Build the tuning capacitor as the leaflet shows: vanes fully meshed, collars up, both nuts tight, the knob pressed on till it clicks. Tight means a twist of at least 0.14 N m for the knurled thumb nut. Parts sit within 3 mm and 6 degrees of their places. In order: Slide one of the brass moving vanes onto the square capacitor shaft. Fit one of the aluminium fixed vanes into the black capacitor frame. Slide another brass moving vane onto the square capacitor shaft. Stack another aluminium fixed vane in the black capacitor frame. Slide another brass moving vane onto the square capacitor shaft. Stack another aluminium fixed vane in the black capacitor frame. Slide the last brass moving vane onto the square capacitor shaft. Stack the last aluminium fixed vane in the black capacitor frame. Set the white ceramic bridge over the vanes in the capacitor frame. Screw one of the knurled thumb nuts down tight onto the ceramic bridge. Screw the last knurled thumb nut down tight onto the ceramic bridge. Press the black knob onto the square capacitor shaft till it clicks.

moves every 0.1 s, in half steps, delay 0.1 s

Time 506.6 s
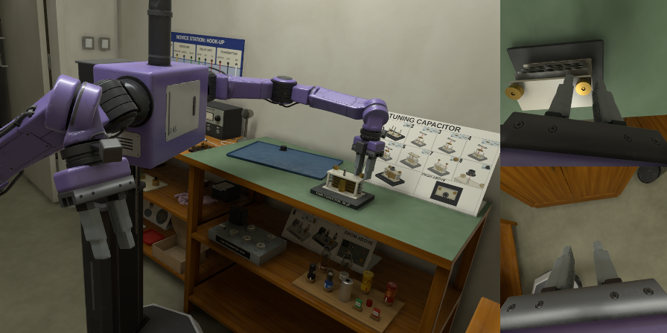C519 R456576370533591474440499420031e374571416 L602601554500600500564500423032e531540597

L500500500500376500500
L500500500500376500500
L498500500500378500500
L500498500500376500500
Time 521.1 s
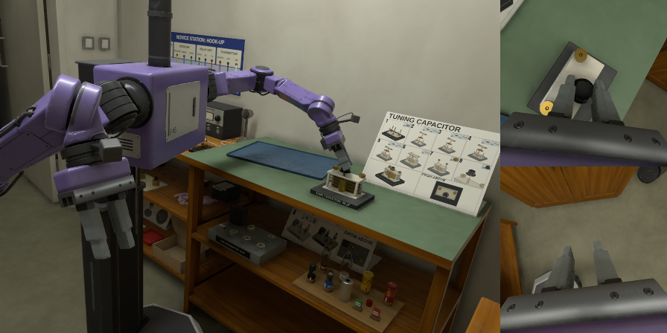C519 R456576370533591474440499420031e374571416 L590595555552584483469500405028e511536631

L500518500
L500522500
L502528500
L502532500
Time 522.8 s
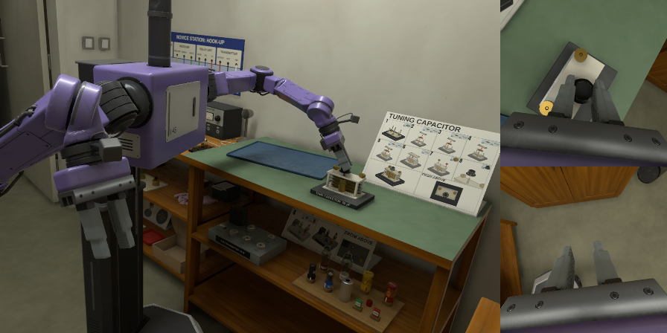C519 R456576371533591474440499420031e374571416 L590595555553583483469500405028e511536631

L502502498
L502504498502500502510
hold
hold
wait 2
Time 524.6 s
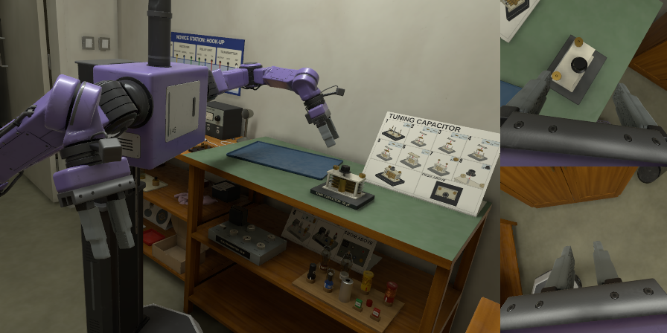C519 R456576371533591474440499420031e374571416 L574574558553583483469500405094e501534639

L498500500
hold
hold
hold
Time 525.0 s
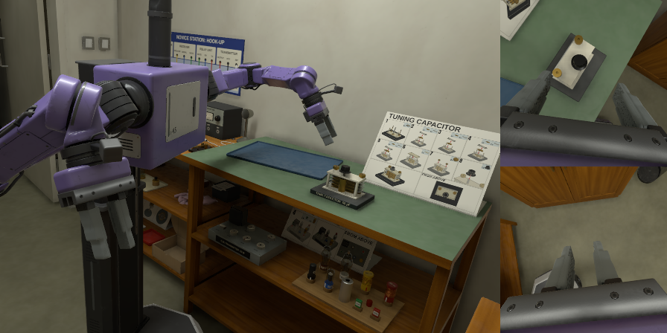C519 R456576370533591474440499420031e374571416 L573573558552584484469500405094e501534639

hold
hold
hold
hold
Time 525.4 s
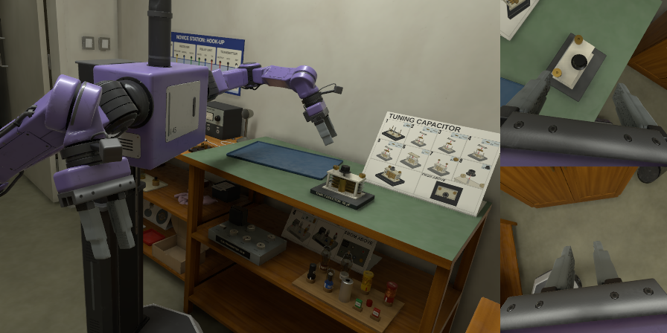C519 R456576370533591474440499420031e374571416 L573573558552584484469500405094e501534639

hold
hold
hold
hold
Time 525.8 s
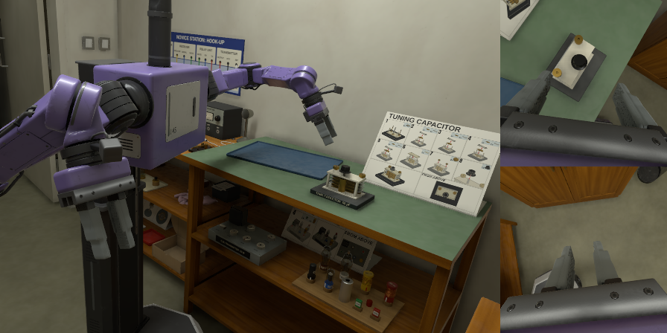C519 R456576370533591474440499420031e374571416 L573573558552584484469500405094e501534639

done
